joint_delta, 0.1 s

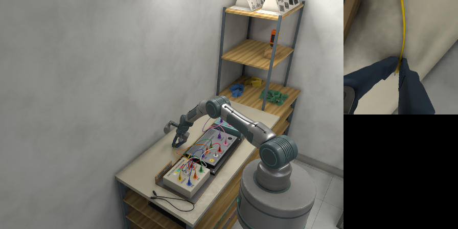R joints 39 80 57 27 27 29, 661 -441 12, 36 -3 -93, 93 1 36, 8. Torso joints 338. Base. Camera 174 1082 1325, 26 -79 -55, -95 -30 -2

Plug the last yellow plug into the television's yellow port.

R501473535516492483498 B500500500
